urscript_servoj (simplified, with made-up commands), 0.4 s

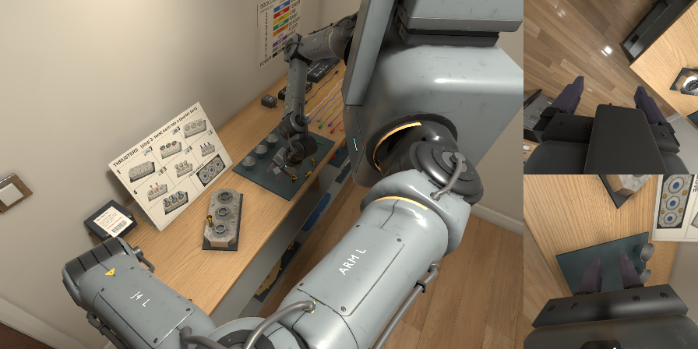R joints 44 54 -109 127 -36 -83 -112, 254 -242 108, 44 -22 -87, 79 -38 49, 34. L joints 106 54 -127 98 -65 6 132, 481 374 270, 0 0 -100, 0 -100 0, 94. Torso joints 767. Base. Camera 249 529 951, 5 -67 -74, -100 -7 0
right: servoj([0.7663, 0.9353, -1.8964, 2.2156, -0.6236, -1.4428, -1.9467])
right: rq_move(163)
left: servoj([1.8459, 0.9488, -2.2140, 1.7059, -1.1360, 0.1040, 2.2989])
left: rq_move(0)
set_torso([0.767])
set_base([0.000, 0.000, 0.0000])

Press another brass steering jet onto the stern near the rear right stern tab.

right: servoj([0.5224, 1.0992, -1.7975, 2.2415, -0.6852, -1.5199, -2.3630])
left: servoj([1.8466, 0.9482, -2.2140, 1.7059, -1.1371, 0.1036, 2.2994])
set_base([0.000, 0.000, 0.0001])
